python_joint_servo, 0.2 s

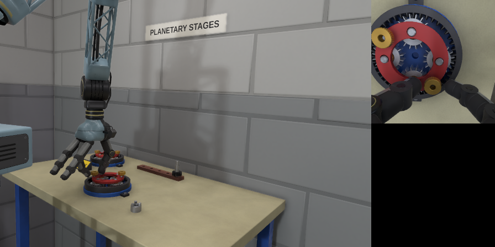R joints 28 37 33 131 -50 25 -113, 540 8 71, 1 0 -100, -94 34 -1, 31, tips 0 -29 176, 30 122 159, 0 26 178, -30 124 157. Torso joints 582. Base. Camera -239 -569 348, 94 31 -11, 32 -95 5
arm.servo_j([0.483, 0.638, 0.578, 2.285, -0.874, 0.438, -1.975])
arm.gripper.move(0.031)
arm.move_thumb(0.000, -0.029, 0.176)
arm.move_index(0.030, 0.122, 0.159)
arm.move_middle(0.000, 0.026, 0.178)
arm.move_ring(-0.030, 0.124, 0.157)
torso.move(0.582)
base.move(0.000, 0.000, 0.000)

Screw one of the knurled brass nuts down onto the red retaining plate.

arm.servo_j([0.574, 0.678, 0.685, 2.284, -0.980, 0.494, -2.336])
arm.gripper.move(0.027)
arm.move_thumb(0.000, -0.025, 0.176)
arm.move_index(0.030, 0.125, 0.156)
arm.move_middle(0.000, 0.023, 0.178)
